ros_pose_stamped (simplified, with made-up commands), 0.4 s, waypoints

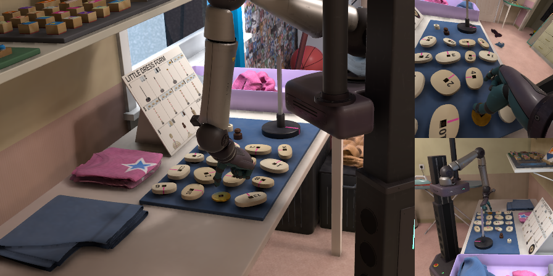R 251 287 60, 40 9 -91, 23 -97 0, 44, tips 15 6 125, 15 87 125, 6 43 74, -10 40 66, -22 39 59. Base. Camera -1131 863 783, 87 -33 -37, -38 -92 -7
pose: {position: {x: 0.2511, y: 0.2867, z: 0.0596}, orientation: {x: -0.971, y: -0.112, z: -0.208, w: 0.024}}
gripper: {position: 0.0441}
thumb: {thumb_x: 0.0147, thumb_y: 0.0061, thumb_z: 0.1246}
index: {index_x: 0.0149, index_y: 0.0872, index_z: 0.1255}
middle: {middle_x: 0.0063, middle_y: 0.0432, middle_z: 0.0744}
ring: {ring_x: -0.0100, ring_y: 0.0401, ring_z: 0.0658}
little: {little_x: -0.0215, little_y: 0.0394, little_z: 0.0593}
base: {forward: 0.0000, left: 0.0000, turn_left: 0.000}

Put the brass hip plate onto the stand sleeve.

pose: {position: {x: 0.2200, y: 0.3251, z: 0.0557}, orientation: {x: -0.974, y: -0.086, z: -0.208, w: 0.018}}
gripper: {position: 0.0442}
thumb: {thumb_x: 0.0146, thumb_y: 0.0062, thumb_z: 0.1246}
index: {index_x: 0.0149, index_y: 0.0874, index_z: 0.1255}
middle: {middle_x: 0.0064, middle_y: 0.0432, middle_z: 0.0741}
ring: {ring_x: -0.0100, ring_y: 0.0400, ring_z: 0.0658}
little: {little_x: -0.0213, little_y: 0.0394, little_z: 0.0593}
